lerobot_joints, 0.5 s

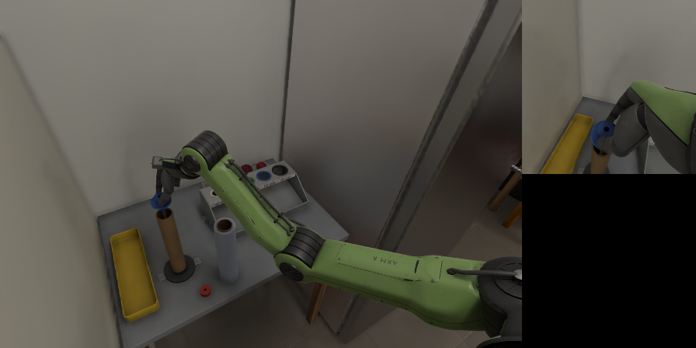R joints 62 9 74 -92 44, 740 -240 318, 29 31 -91, 74 -67 0, 12, tips 15 27 124, 15 65 125, 6 44 65, -10 41 58. Torso joints 635. Base. Camera 332 137 813, 28 -71 -64, -92 -38 2
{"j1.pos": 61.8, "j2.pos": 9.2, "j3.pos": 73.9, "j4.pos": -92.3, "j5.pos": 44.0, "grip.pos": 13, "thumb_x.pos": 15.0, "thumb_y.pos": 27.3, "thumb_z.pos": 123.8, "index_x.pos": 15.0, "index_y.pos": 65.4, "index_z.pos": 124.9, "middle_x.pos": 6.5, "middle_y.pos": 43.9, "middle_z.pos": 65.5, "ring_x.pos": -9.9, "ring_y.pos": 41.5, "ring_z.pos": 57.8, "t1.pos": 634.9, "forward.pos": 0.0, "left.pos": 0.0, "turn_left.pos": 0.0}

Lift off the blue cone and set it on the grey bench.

{"j1.pos": 62.6, "j2.pos": 6.5, "j3.pos": 81.6, "j4.pos": -100.5, "j5.pos": 42.2, "grip.pos": 0, "thumb_x.pos": 16.0, "thumb_y.pos": 37.8, "thumb_z.pos": 121.5, "index_x.pos": 16.3, "index_y.pos": 55.1, "index_z.pos": 122.1, "middle_x.pos": 6.5, "middle_y.pos": 44.9, "middle_z.pos": 63.0, "ring_x.pos": -9.9, "ring_y.pos": 42.9, "ring_z.pos": 55.9, "t1.pos": 634.9, "forward.pos": 0.1, "left.pos": 0.0, "turn_left.pos": 0.0}
